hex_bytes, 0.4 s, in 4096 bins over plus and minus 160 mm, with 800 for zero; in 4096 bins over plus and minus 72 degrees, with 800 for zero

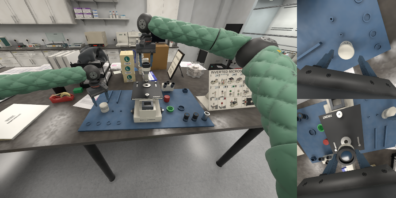R -15 207 645, 0 100 3, -100 0 -5, 54. L -322 429 539, 0 100 0, -67 0 -74, 76. Base. Head -1 36. Camera 1420, 0 60 80, 100 0 0

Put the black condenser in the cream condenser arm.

8047F080880080080054B8008008008008008004F3800800800800800
